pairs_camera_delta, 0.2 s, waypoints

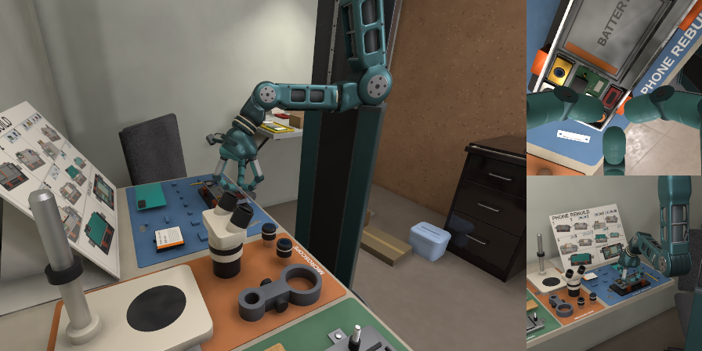R -61 35 712, -2 92 38, 88 -17 45, 19, tips 0 -18 137, 15 9 136, -15 9 136. Base. Camera 1160, 2 -92 -38

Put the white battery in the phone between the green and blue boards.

position x=-9 y=+3 z=-9 rotation rx=+0.5 ry=-2.8 rz=-1.0 grip=+6 thumb thumb_x=+0 thumb_y=-5 thumb_z=-1 index index_x=+5 index_y=+3 index_z=+0 middle middle_x=-5 middle_y=+2 middle_z=+0
